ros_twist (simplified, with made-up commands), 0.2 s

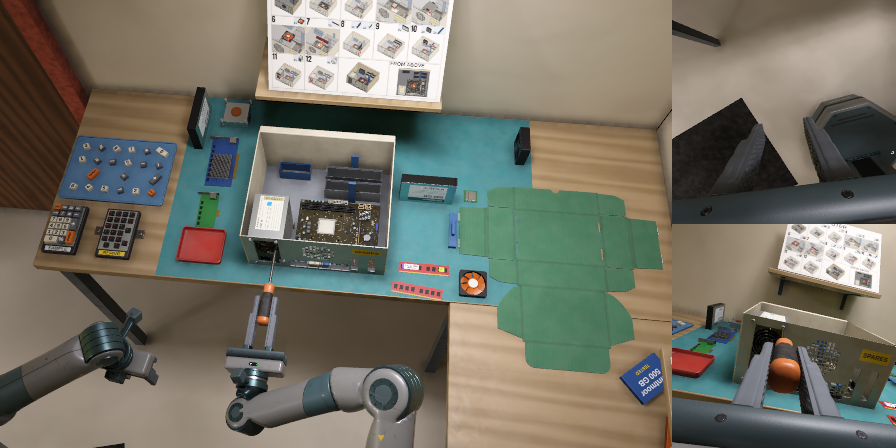R 688 54 1009, 100 0 -1, 0 -100 8, 29. L 500 318 961, 0 0 -100, -12 -99 0, 50. Base. Camera 206 -177 2401, 45 6 -89, 11 -99 -1

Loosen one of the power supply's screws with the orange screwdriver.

right_twist: {linear: {x: 0.002, y: -0.002, z: 0.000}, angular: {x: 1.04, y: 0.02, z: -0.01}}
right_gripper: {position: 0.020}
left_twist: {linear: {x: 0.000, y: 0.000, z: 0.000}, angular: {x: 0.00, y: 0.00, z: 0.00}}
left_gripper: {position: 0.050}
cmd_vel: {linear: {x: 0.000, y: 0.000}, angular: {z: 0.00}}
